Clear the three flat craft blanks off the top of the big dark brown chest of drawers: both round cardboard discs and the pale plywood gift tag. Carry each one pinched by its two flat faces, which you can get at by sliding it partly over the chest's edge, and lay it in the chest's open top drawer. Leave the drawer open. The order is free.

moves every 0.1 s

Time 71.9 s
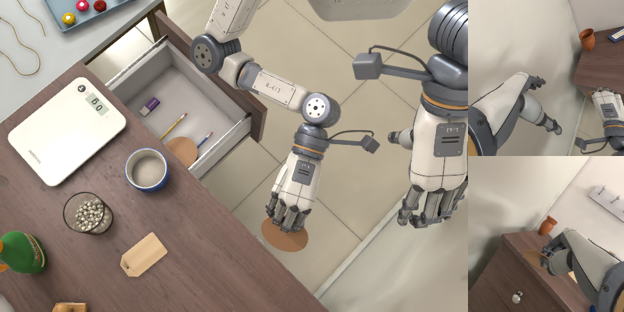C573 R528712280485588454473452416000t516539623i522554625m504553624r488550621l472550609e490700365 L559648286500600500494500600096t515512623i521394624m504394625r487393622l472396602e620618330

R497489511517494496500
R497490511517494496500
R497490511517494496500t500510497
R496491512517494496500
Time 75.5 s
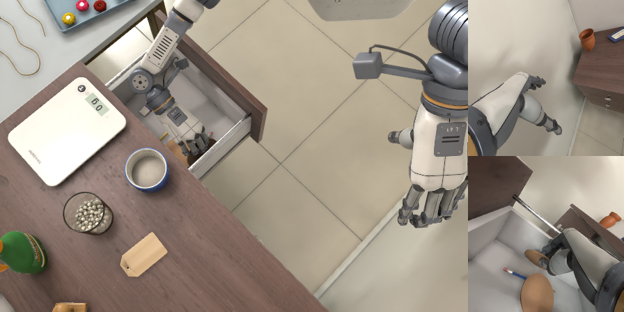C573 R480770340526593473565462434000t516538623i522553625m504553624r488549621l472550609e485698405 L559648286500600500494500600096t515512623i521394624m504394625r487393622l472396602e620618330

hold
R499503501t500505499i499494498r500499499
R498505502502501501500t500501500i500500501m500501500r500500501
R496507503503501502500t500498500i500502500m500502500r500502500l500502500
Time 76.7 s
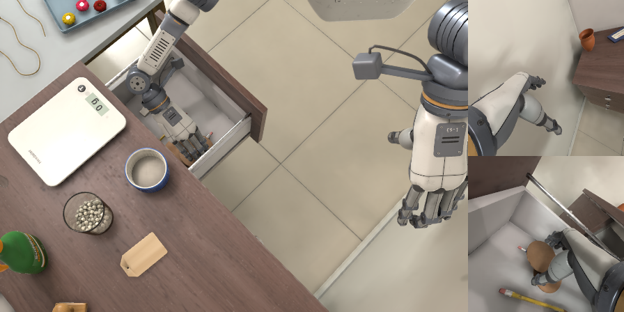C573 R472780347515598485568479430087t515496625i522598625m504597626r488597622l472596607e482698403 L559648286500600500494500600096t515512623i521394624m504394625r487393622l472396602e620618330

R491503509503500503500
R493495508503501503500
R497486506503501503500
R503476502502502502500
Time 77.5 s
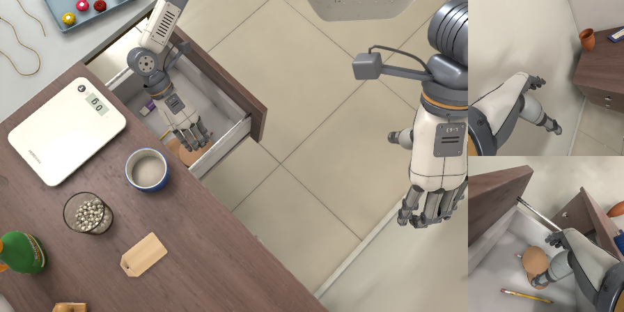C573 R474761349506599492564490424089t515495625i521598626m504598626r488599622l472599605e482689420 L559648286500600500494500600096t515512623i521394624m504394625r487393622l472396602e620618330

R522452489503507501500
R521453486502508500500
R519457482501510500500
R515463476500513500500
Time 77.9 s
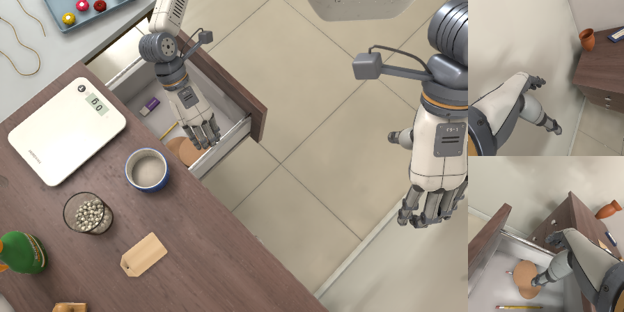C573 R481741343503600494554493416089t515495625i521598626m504598625r488599622l472599605e481684426 L559648286500600500494500600096t515512623i521394624m504394625r487393622l472396602e620618330

R512468471499514499500
R509472465497516498500e501515482
R507475461496518498500e503520476
R505478459496519498500e504521472
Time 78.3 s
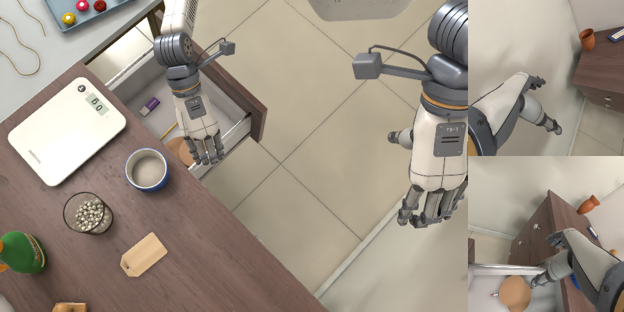C573 R486729328503600491533490406089t515495625i521598626m504598625r488599622l472599605e481689419 L559648286500600500494500600096t515512623i521394624m504394625r487393622l472396602e620618330

R504478458495519498500e505521467
R503478459495519499500e507521464
R502480460496519499500e509520461
R498484462497519500500e509517458
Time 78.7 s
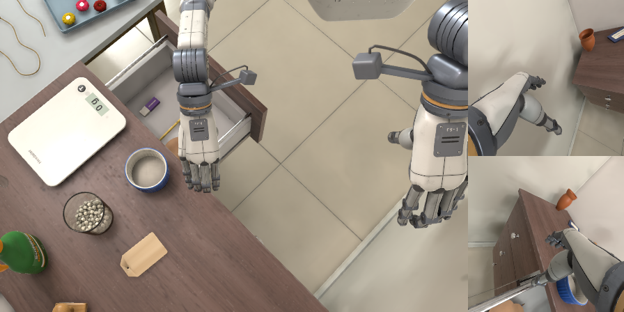C573 R487720310501599484506484401089t515495625i521598626m504598625r488599622l472599605e484698404 L559648286500600500494500600096t515512623i521394624m504394625r487393622l472396602e620618329

R494488464499519500500
R487494468501519501500
R481499470503519501500
R476504472505519500500
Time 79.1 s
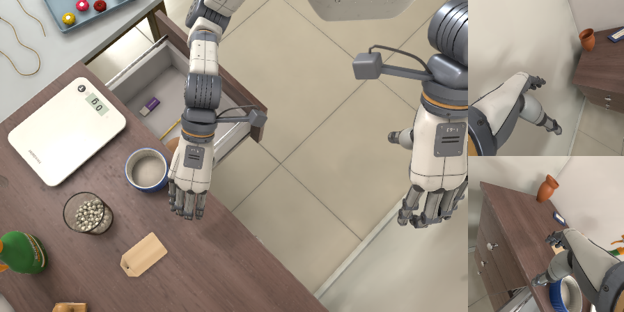C573 R482717295496599487478486403089t515495625i521598626m504598625r488599622l472599605e487702385 L559648286500600500494500600096t515512623i521394624m504394625r487393622l472396602e620618329

R474506474505518499500
R472507474506518499500
R472507474506518499500
R472507474506518498500
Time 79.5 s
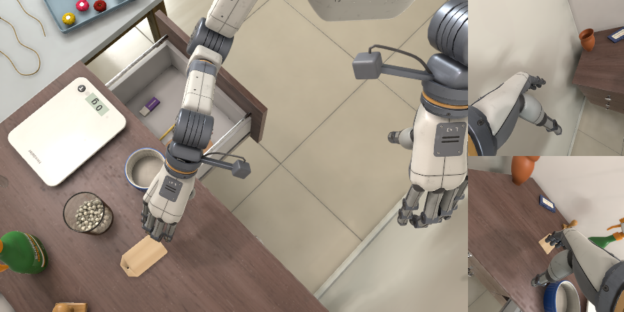C573 R473720286496600496456495410089t515495625i521598626m504598625r488599622l472599605e488700369 L559648286500600500494500600096t515512623i521394624m504394625r487393622l472396602e620618330

R473507475505518498500
R472507475505518498500
R472508475505517497500
R475509476504515497500
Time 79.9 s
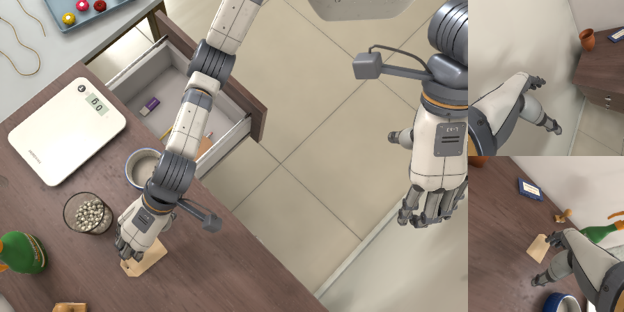C573 R461724274501600508432506427089t515495625i521598626m504599625r488599622l472599605e489692352 L559648286500600500494500600096t515512623i521394624m504394625r487393622l472396602e620618329

R480510478503512498500
R486510481502508498500
R491509485500505499500
R495507489
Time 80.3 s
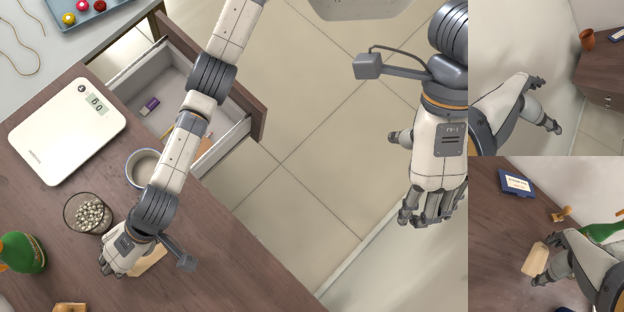C573 R455728265505599511423511437089t515495625i521598626m504599625r488599622l472599605e490682341 L559648286500600500494500600096t515512623i521394624m504394625r487393622l472396602e620618329

R498505493
R499502497500500500500
hold
hold
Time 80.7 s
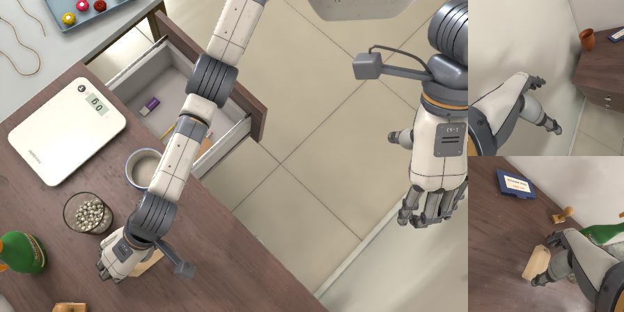C573 R454729264506599511423511437089t515495625i521598626m504598625r488599622l472599605e490681339 L559648286500600500494500600096t515512623i521394624m504394625r487393622l472396602e620618329

R500503499
R500505499500500501500
R502506500499499501500
R506507503
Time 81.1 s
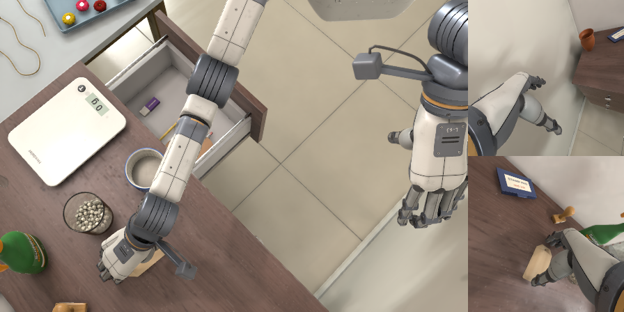C573 R455731263504599511423510437089t515495625i521598626m504599625r488599622l472599605e490681339 L559648286500600500494500600096t515512623i521394624m504394625r487393622l472396602e620618329

R513505508500500500500
R520502514
R525501519
R527501522500501500500
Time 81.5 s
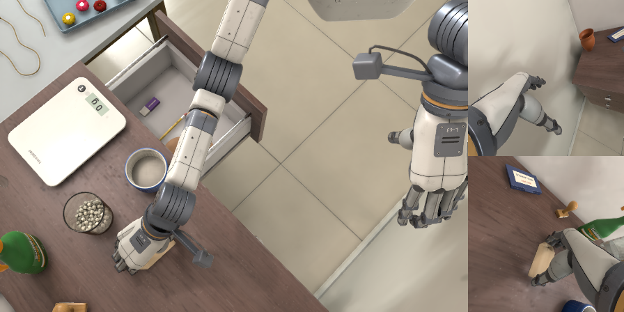C573 R462732269504599510423510437089t515495625i521598626m504599625r488599622l472599605e492689346 L559648286500600500494500600096t515512623i521394624m504394625r487393622l472396602e620618329

R529501522
R529501522
R529501522501501499500m500499500
R530502522
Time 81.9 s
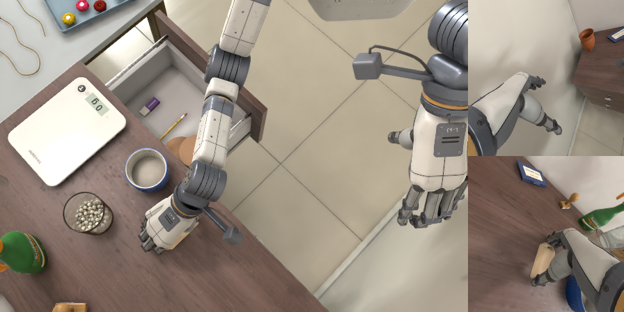C573 R474732279504599510422509438089t515495625i521598626m504599625r488599622l472599605e497698355 L559648286500600500494500600096t515512623i521394624m504394625r487393622l472396602e620618329

R529502521501501499500
R529502521
R527502520501501499500m500498500
R525502518
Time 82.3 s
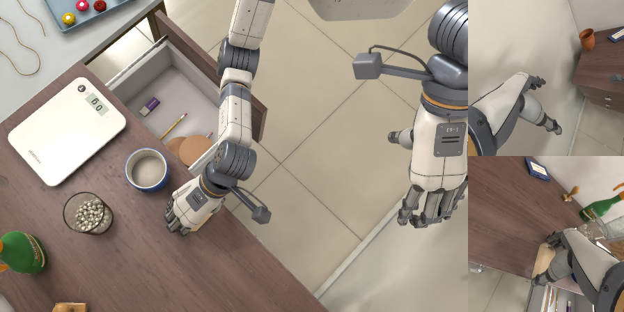C573 R486732288504599510421509440089t515495625i521598626m504599625r488599622l472599605e503703363 L559648286500600500494500600096t515512623i521394624m504394625r487393622l472396602e620618329

R518502512
R510502507
R504502503m500498501
Rm500497501
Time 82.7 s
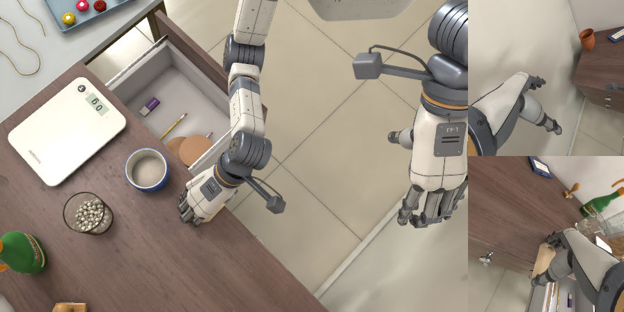C573 R491732292504599510421509440089t515495625i521598626m504600625r488599622l472599605e505705366 L559648286500600500494500600096t515512623i521394624m504394625r487393622l472396602e620618329

hold
hold
R501503500m500496501
hold
R502503501m500495501
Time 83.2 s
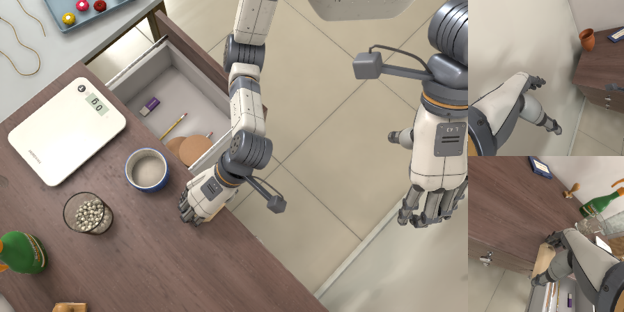C573 R491732292504599510421509440089t515495625i521598626m504600625r488599622l472599605e505705366 L559648286500600500494500600096t515512623i521394624m504394625r487393622l472396602e620618329

hold
R500502500m501494500
R498501498
R498497498
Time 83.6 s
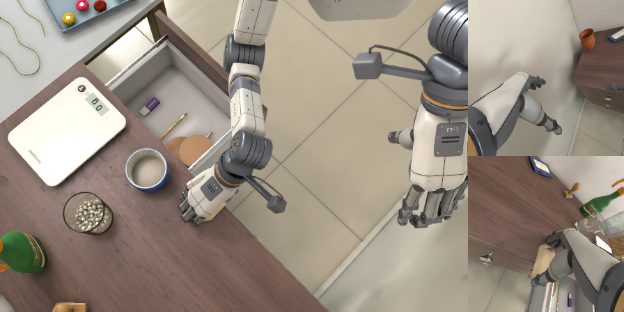C573 R491732292505599510421510440087t515495625i521598626m504596625r488599622l472599605e505705366 L559648286500600500494500600096t515512623i521394624m504394625r487393622l472396602e620618329

R499492499
R499493499m500502500
Rm499504500
hold
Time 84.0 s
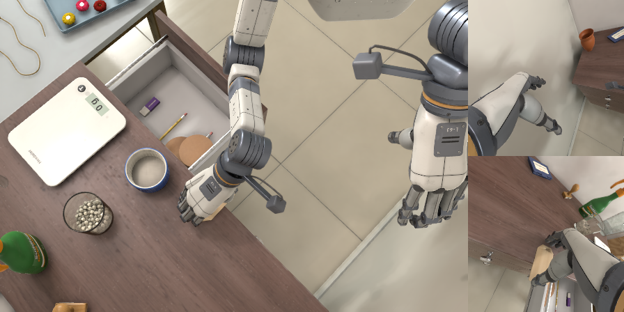C573 R491730292505599511421511440088t515495625i521598626m504597625r488599622l472599605e505704365 L559648286500600500494500600096t515512623i521394624m504394625r487393622l472396602e620618329

hold
R502500502498500502500t500505500i500494500m500494500r500494500l500495502
R504501506495500505500t500511500i500488500m500488500r500488500l500490504
R507502511492499508500i500489500m500488500r500488500e498507525
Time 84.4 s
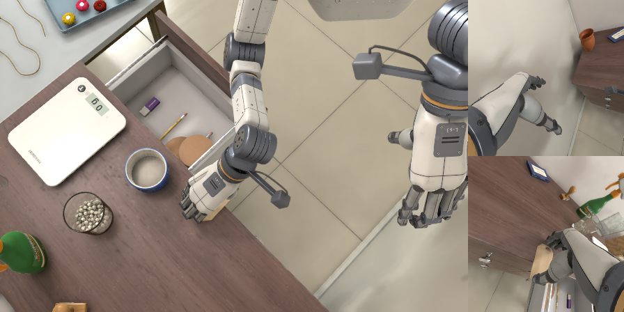C573 R492730293500600506420503440071t515503625i521589626m504589625r488590622l472591608e505705367 L559648286500600500494500600096t515512623i521394624m504394625r487393622l472396602e620618329

R510503514489499510500t500509500i500489500m500488500r500488500l500488502e494506531
R512503515488499511500t500509500i500489500m500488500r500488500l500487500e495505535
R512504515487498511500t500509500i500489500m500488500r500488500l500490499e498504535
R510504513488498511500t500509500i500495500m500495500r500495500l500497499
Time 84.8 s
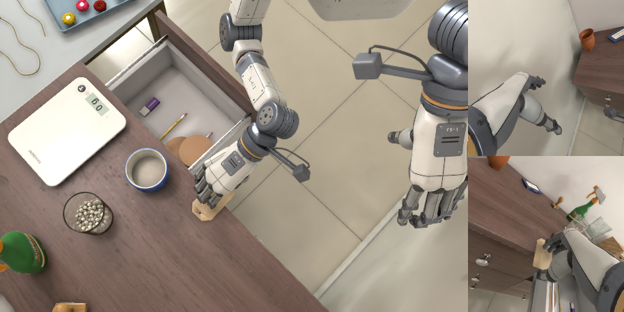C573 R495731299483598487423479440047t515513625i521576626m504574625r488575622l472577609e503708382 L559648286500600500494500600096t515512623i521394624m504394625r487393622l472396602e620618329

R507504509489499512500t500509500i500494500m500496500r500495500l500496500
R505504505489499513500t500502499i500496499
R504505503489499513500t501515497i499488498m500493499
R503505503489499513500t500506499i500497500m500498500
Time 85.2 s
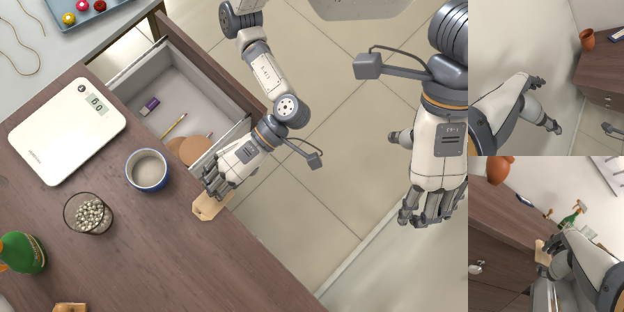C573 R496732301465589472431455444028t516525623i521567624m504569625r488572622l472574609e503708391 L559648286500600500494500600096t515512623i521394624m504394625r487393622l472396602e620618329

R503505502489499513500t501518496i500492499m500496499
R502504502489499513500t499496501i500505501m500502500
R501504501488500513500
R500503500488500514500t499490502
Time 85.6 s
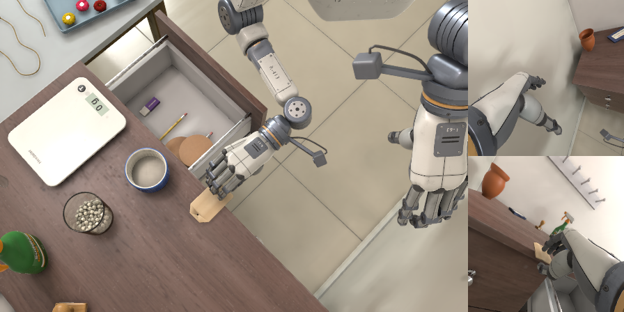C573 R497734301449574457443433453031t515525624i521570625m504571625r488572622l472574609e503708394 L559648286500600500494500600096t515512623i521394624m504394625r487393622l472396602e620618329

R499502499489499513500
R498502499489499513500
R498502499490500512500
R499501498492500509500
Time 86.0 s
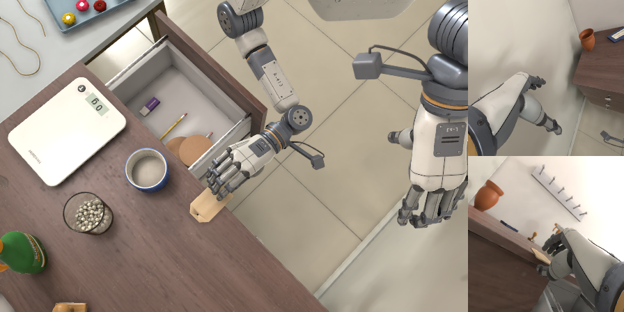C573 R496734300437556446457417464034t515522624i521571626m504571625r488572622l472574609e503708392 L559648286500600500494500600096t515512623i521394624m504394625r487393622l472396602e620618329

R499500499495499506500
R499500500497499503500
hold
hold
R498501500t500505500i500495500m500496500r500495500l500495500
